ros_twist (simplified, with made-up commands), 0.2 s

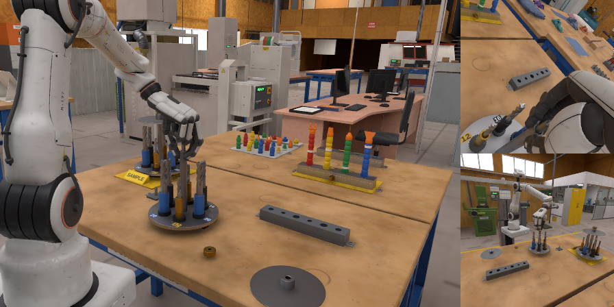R 581 -25 223, 1 -3 -100, 17 -99 3, 10, tips 21 51 176, 34 81 178, 8 82 178, -14 61 79, -31 60 72. Base. Camera -402 -498 539, 91 30 -28, 32 -95 3

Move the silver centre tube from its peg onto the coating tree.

twist: {linear: {x: 0.005, y: 0.002, z: 0.009}, angular: {x: 0.00, y: 0.00, z: 0.00}}
gripper: {position: 0.011}
thumb: {thumb_x: -0.007, thumb_y: -0.056, thumb_z: 0.014}
index: {index_x: 0.008, index_y: 0.038, index_z: 0.011}
middle: {middle_x: 0.000, middle_y: 0.029, middle_z: 0.010}
ring: {ring_x: 0.000, ring_y: 0.000, ring_z: 0.000}
little: {little_x: 0.000, little_y: 0.000, little_z: 0.000}
cmd_vel: {linear: {x: 0.000, y: 0.000}, angular: {z: 0.00}}
